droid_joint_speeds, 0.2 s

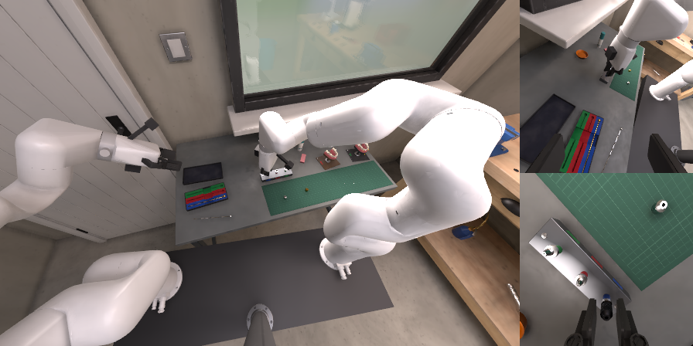R joints -21 -2 52 136 2 45 155, 420 -113 66, 0 0 -100, -82 58 0, 23. L joints 3 -40 -12 148 46 75 -74, 362 211 260, 12 -78 -62, -83 -42 36, 89. Camera -31 -11 694, 57 -8 -82, -15 -99 0

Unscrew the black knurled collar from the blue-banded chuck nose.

[0.01, 0.00, -0.01, 0.00, 0.01, 0.00, 1.01, 0.74, 0.00, 0.00, 0.00, 0.00, 0.00, 0.00, 0.00, 0.00]
